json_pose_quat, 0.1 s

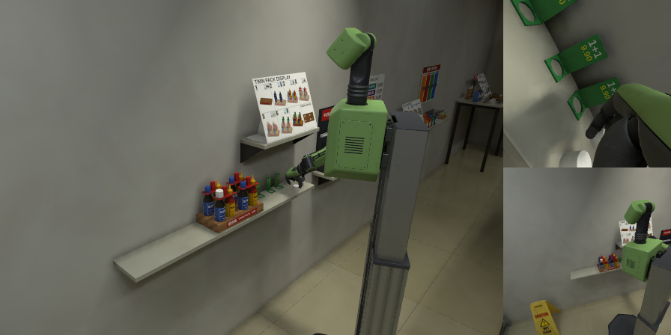R 309 -645 40, -11 -47 -88, 94 -34 6, 32, tips 15 14 124, 15 79 125, 7 43 74, -9 40 66. Base. Camera 81 1209 844, 23 -91 -36, -97 -25 2
{"arm": {"position": [0.309, -0.645, 0.040], "rotation": [0.166, 0.797, 0.551, -0.183], "gripper": 0.032, "thumb": [0.015, 0.014, 0.124], "index": [0.015, 0.079, 0.125], "middle": [0.007, 0.043, 0.074], "ring": [-0.009, 0.040, 0.066]}, "base": [0.000, 0.000, 0.000]}

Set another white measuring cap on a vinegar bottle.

{"arm": {"position": [0.307, -0.649, 0.039], "rotation": [0.165, 0.798, 0.549, -0.185], "gripper": 0.031, "thumb": [0.015, 0.015, 0.124]}}
